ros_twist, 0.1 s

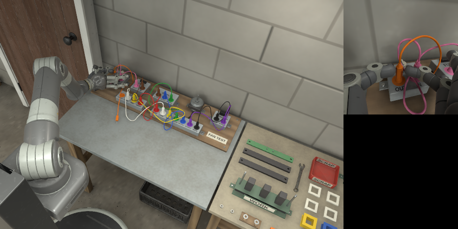R 821 269 79, 95 -24 -18, -25 -97 0, 16, tips 0 -22 159, 30 98 174, 0 17 161, -30 99 175. Base. Camera -219 -559 1289, 59 25 -77, 46 -89 6

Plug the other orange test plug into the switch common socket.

twist: {linear: {x: -0.068, y: 0.020, z: 0.114}, angular: {x: 0.00, y: 0.00, z: 0.00}}
gripper: {position: 0.019}
thumb: {thumb_x: 0.000, thumb_y: 0.004, thumb_z: -0.010}
index: {index_x: 0.000, index_y: 0.026, index_z: -0.018}
middle: {middle_x: 0.000, middle_y: 0.000, middle_z: 0.000}
ring: {ring_x: 0.000, ring_y: 0.043, ring_z: -0.033}
cmd_vel: {linear: {x: 0.000, y: 0.000}, angular: {z: 0.00}}
